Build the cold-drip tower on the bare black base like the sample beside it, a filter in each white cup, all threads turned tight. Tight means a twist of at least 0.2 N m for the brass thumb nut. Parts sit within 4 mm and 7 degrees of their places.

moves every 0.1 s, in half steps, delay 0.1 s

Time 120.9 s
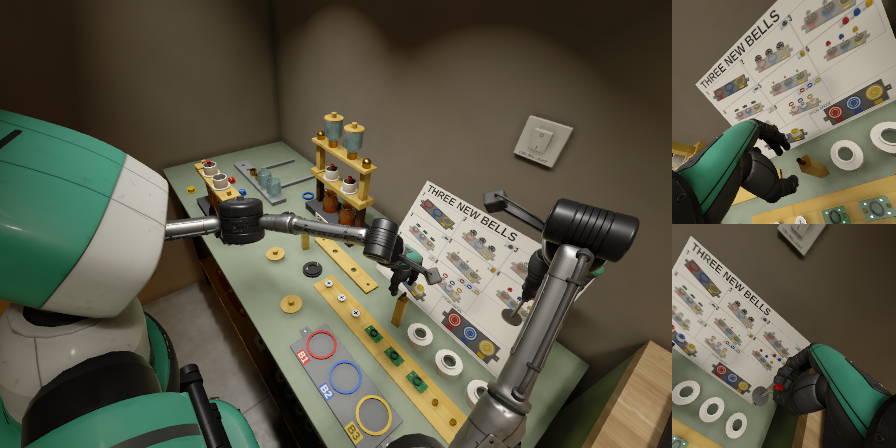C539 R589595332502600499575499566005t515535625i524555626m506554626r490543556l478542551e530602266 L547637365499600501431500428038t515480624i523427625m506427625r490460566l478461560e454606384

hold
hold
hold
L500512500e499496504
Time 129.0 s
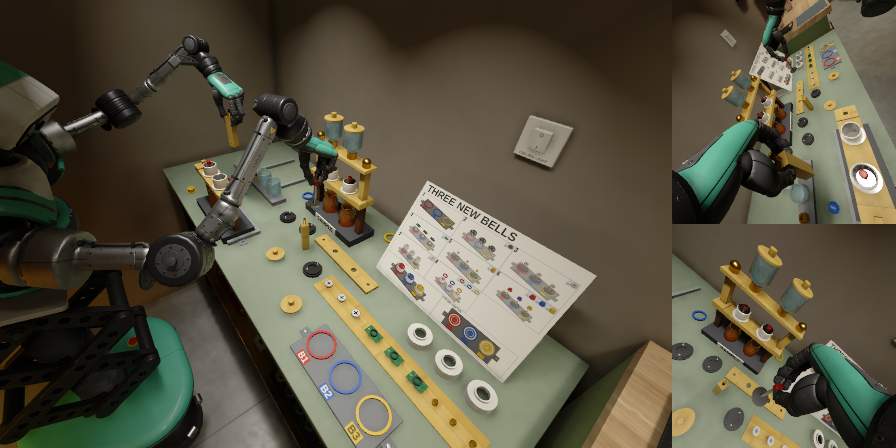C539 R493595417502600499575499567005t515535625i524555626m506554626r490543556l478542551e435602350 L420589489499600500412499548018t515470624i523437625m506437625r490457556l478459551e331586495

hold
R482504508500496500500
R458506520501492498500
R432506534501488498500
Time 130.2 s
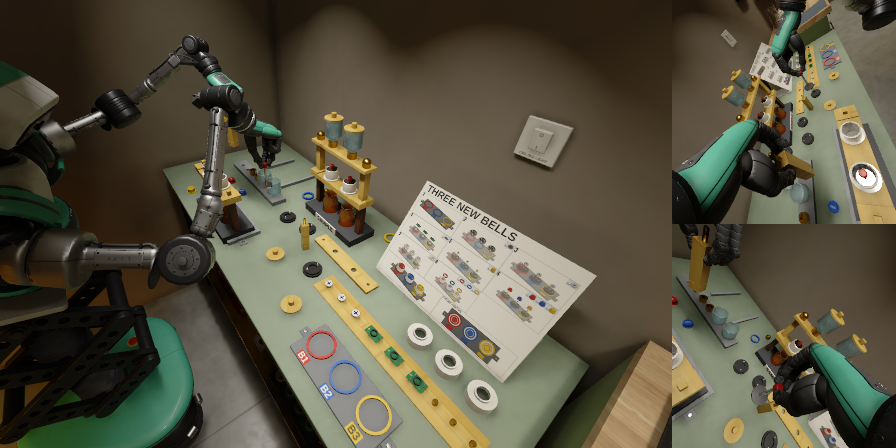C539 R455595437506600502548495588005t515535625i523555625m506554626r490543556l478542551e433610357 L419589489499600500412499548018t515470624i523437625m506437625r490457556l478459551e331586495

R403500547503472499500t501509498i498493498
R402502548503474499500i499494498
R405506547502476501500e488504536
R410510545502478501500
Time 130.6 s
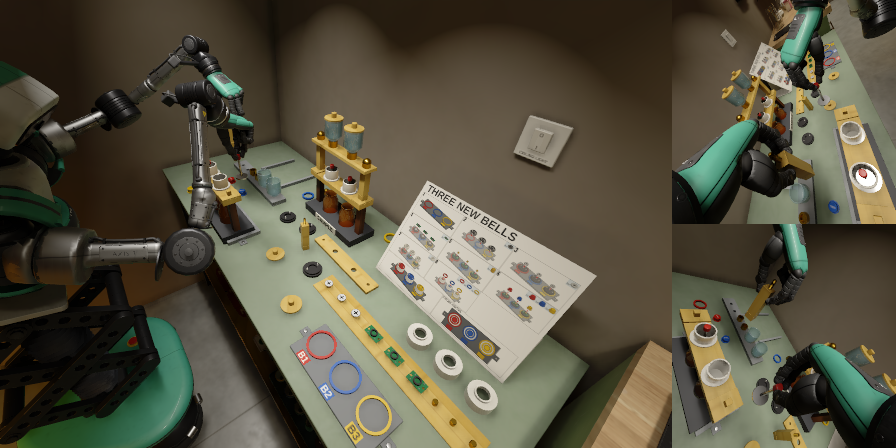C539 R434596448506600505528493596005t515535625i524555626m506554626r490543556l478542551e431612365 L419589489499600500412499548018t515470624i523437625m506437625r490457556l478459551e331586495

R420514540504482500500
R442520529502488501500
R466522517502492501500
R485514507
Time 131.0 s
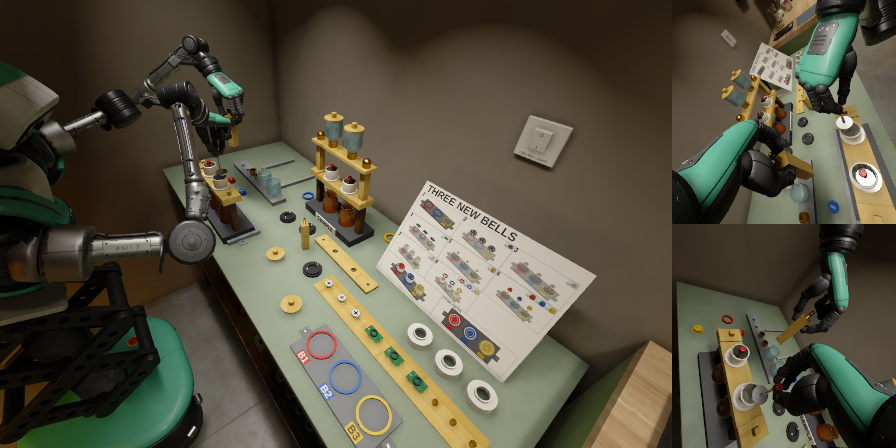C539 R418599456506600507515492599005t515535625i524555626m506554626r490543556l478542551e428613372 L419589489499600500412499548018t515470624i523437625m506437625r490457556l478459551e331586495

hold
hold
R500498500
hold
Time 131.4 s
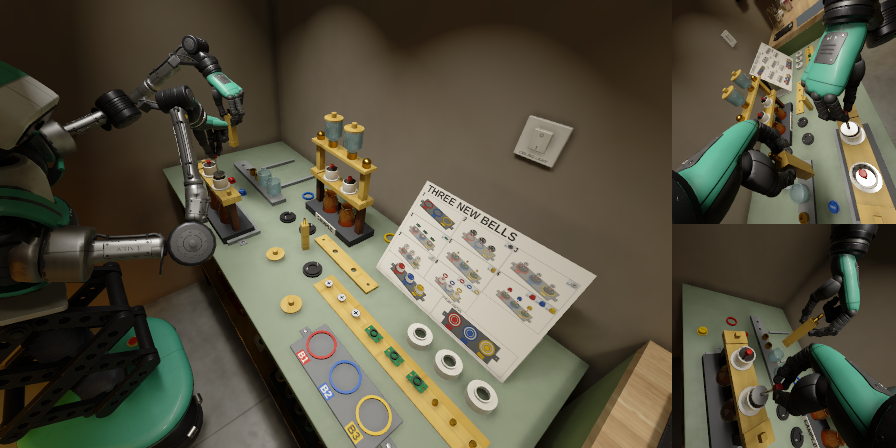C539 R416601457505600508513491599005t515535625i524555626m506554626r490543556l478542551e427615372 L419589489499600500412499548018t515470624i523437625m506437625r490457556l478459551e331586495

hold
R500500500497500501500
R502500501492500503500
hold
R500500500497500501500
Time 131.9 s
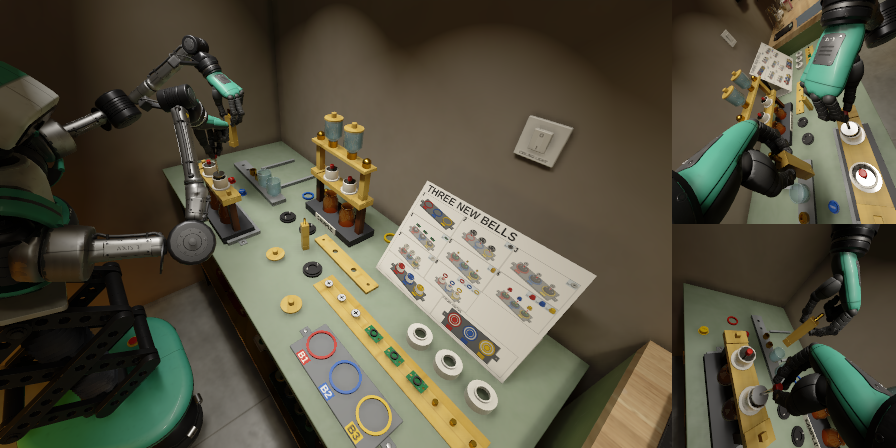C539 R416601458504600506514494599005t515535625i524555626m506554626r490543556l478542551e427614373 L419589489499600500412499548018t515470624i523437625m506437625r490457556l478459551e331586495

R501502498
R501506498
R500508500
R500510500
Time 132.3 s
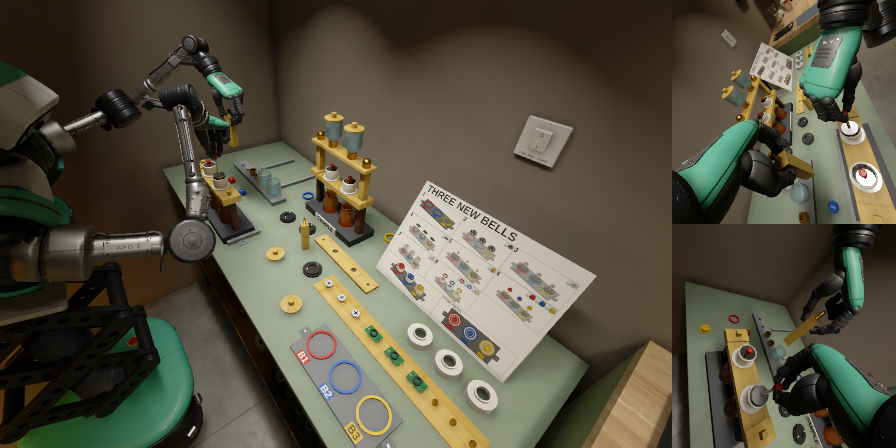C539 R416602457504600504514495599005t515535625i524555626m506554626r490543556l478542551e427614373 L419589489499600500412499548018t515470624i523437625m506437625r490457556l478459551e331586495

R500512500
R500512500
R499512497t502509497i498493497
R501514498t503511497m500497499
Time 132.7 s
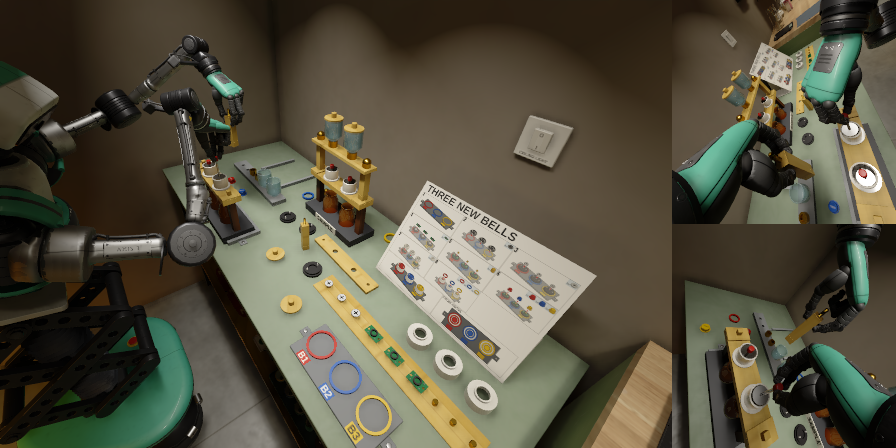C539 R416604458504600505514495599005t515535625i524555625m506554626r490543556l478542551e427615372 L419589489499600500412499548018t515470624i523437625m506437625r490457556l478459551e331586495

R500516500t503512496i498492497
R500516500
R500516500
R500516500
